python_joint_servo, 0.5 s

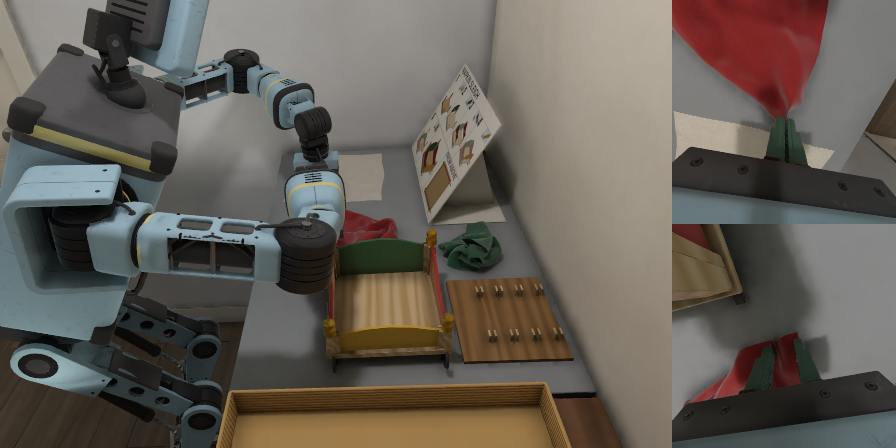R joints 112 20 -97 103 -101 82 7, 452 -37 773, 0 0 -100, -98 22 0, 28. L joints 120 41 -102 107 87 -79 -36, 488 182 803, -1 0 -100, -98 22 1, 2. Torso joints 353. Base. Camera 351 -964 1527, 12 81 -58, 98 -20 -7
right.servo_j([1.949, 0.344, -1.693, 1.790, -1.760, 1.434, 0.121])
right.gripper.move(0.028)
left.servo_j([2.099, 0.708, -1.779, 1.866, 1.511, -1.373, -0.626])
left.gripper.move(0.002)
torso.move(0.353)
base.move(0.000, 0.000, 0.000)

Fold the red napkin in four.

right.servo_j([1.945, 0.339, -1.695, 1.780, -1.757, 1.435, 0.116])
right.gripper.move(0.024)
left.servo_j([2.099, 0.708, -1.779, 1.864, 1.512, -1.373, -0.628])
left.gripper.move(0.001)
